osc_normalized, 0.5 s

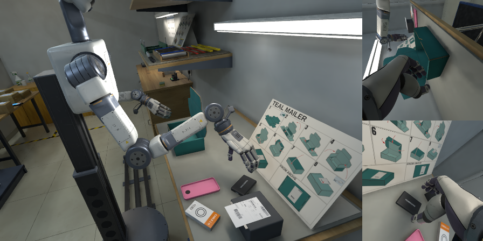R 551 -419 1030, 1 -1 -100, 57 -82 1, 79, tips 15 -1 125, 21 94 125, 4 94 125, -13 94 122, -27 95 107. L 374 155 1025, 82 -1 -58, 1 100 0, 26, tips 15 -27 124, 21 -67 125, 3 -67 125, -13 -68 122, -28 -70 109. Base. Camera 223 -959 1540, 18 87 -45, 96 -26 -11

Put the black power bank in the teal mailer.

[0.036, -0.055, -0.008, 0.025, 0.009, -0.125, -0.66, 0.000, 0.000, 0.000, 0.000, 0.000, 0.000, 0.000, 0.000, 0.000, 0.000, 0.000, 0.000, 0.000, 0.000, 0.000, 0.000, 0.000, 0.000, 0.000, 0.000, 0.000, 0.46, 0.000, 0.000, 0.000, 0.000, 0.000, 0.000, 0.000, 0.000, 0.000, 0.000, 0.000, 0.000, 0.000, 0.000, 0.000, 0.000, 0.000, 0.000]
